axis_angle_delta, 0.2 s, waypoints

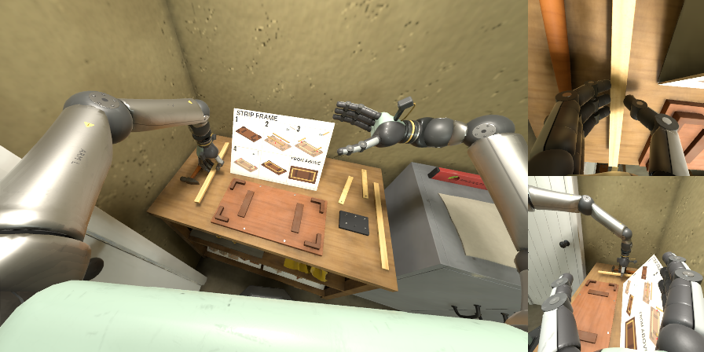R 551 -176 375, 8 99 -7, 98 -6 17, 126, tips 0 -75 145, 23 74 147, 0 74 147, -23 74 147. L 662 291 45, -1 0 -100, -16 -99 0, 17, tips 0 20 144, 23 -16 146, 0 -15 146, -23 -14 146. Base. Head 5 52. Camera 133 6 680, 61 5 -79, 8 -100 0

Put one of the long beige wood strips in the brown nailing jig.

right position: -0.1 0.0 0.0; rotation: -0.28 -0.94 -0.21 0.1
left position: -3.3 -2.6 4.1; rotation: 0.11 0.03 0.99 16.8; gripper: 0.3; thumb: 0.0 -1.5 -0.6; index: 0.0 0.7 -0.3; middle: 0.0 0.6 -0.3; ring: 0.0 0.7 -0.2
base: 0.0 0.0 0.0
head: 0.3 -0.1
